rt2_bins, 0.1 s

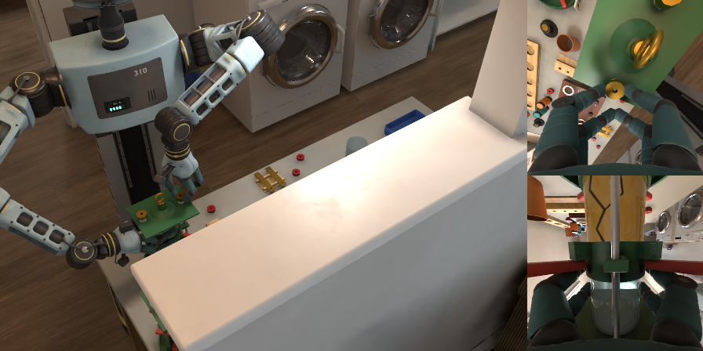R 416 -35 155, -15 97 -21, -99 -15 0, 69, tips 19 -42 131, 19 43 131, -19 39 132, -19 -38 131. L 396 37 239, 0 0 -100, -82 -57 0, 17, tips 18 16 130, 19 -17 130, -19 -5 126, -19 5 126. Base. Camera 1429 -202 1343, -64 29 -71, 42 91 -2

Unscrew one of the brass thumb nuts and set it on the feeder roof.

0 128 128 128 128 128 128 132 128 128 128 128 128 128 128 128 128 128 128 128 127 126 128 128 128 163 249 128 132 131 128 122 133 128 123 132 128 133 132 128 128 128
